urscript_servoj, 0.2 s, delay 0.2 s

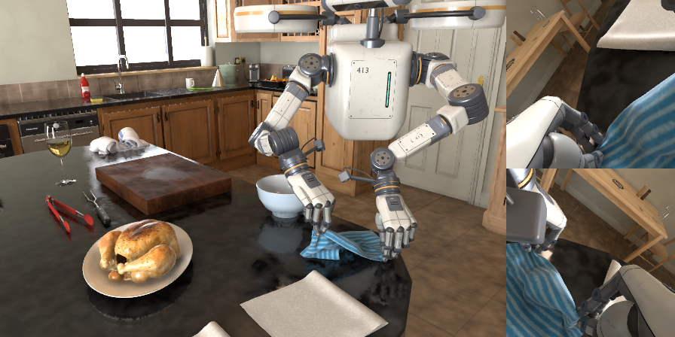R joints 32 32 -21 85 56 -72 -25, 514 -180 83, -1 2 -100, 75 66 1, 0, tips 17 40 124, 25 50 126, 8 49 126, -10 43 56, -22 42 50. L joints 78 6 -117 78 41 -65 108, 497 -16 16, 0 0 -100, -98 -18 0, 4, tips 15 -37 124, 24 -59 127, 7 -52 126, -10 -40 66, -21 -39 60. Torso joints 718. Camera 1382 -249 511, -95 -9 -31, -9 100 -2
servoj([0.5599, 0.5537, -0.3685, 1.4877, 0.9768, -1.2640, -0.4445]) # right
rq_move(255) # right
set_thumb([0.017, 0.040, 0.124]) # right
set_index([0.025, 0.050, 0.126]) # right
set_middle([0.008, 0.049, 0.126]) # right
set_ring([-0.010, 0.043, 0.056]) # right
set_little([-0.022, 0.042, 0.050]) # right
servoj([1.3529, 0.1000, -2.0408, 1.3621, 0.7115, -1.1425, 1.8786]) # left
rq_move(244) # left
set_thumb([0.015, -0.037, 0.124]) # left
set_index([0.024, -0.059, 0.127]) # left
set_middle([0.007, -0.052, 0.126]) # left
set_ring([-0.010, -0.040, 0.066]) # left
set_little([-0.021, -0.039, 0.060]) # left
set_torso([0.718])

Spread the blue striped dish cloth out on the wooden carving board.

servoj([0.5621, 0.5530, -0.3688, 1.4842, 0.9772, -1.2643, -0.4455]) # right
set_thumb([0.018, 0.062, 0.115]) # right
set_index([0.020, 0.037, 0.120]) # right
set_middle([0.005, 0.038, 0.119]) # right
set_ring([-0.011, 0.042, 0.056]) # right
set_little([-0.021, 0.042, 0.051]) # right
servoj([1.3419, 0.0952, -2.0443, 1.3546, 0.7236, -1.1346, 1.8703]) # left
rq_move(255) # left
set_thumb([0.015, -0.045, 0.123]) # left
set_index([0.023, -0.046, 0.124]) # left
set_middle([0.006, -0.047, 0.124]) # left
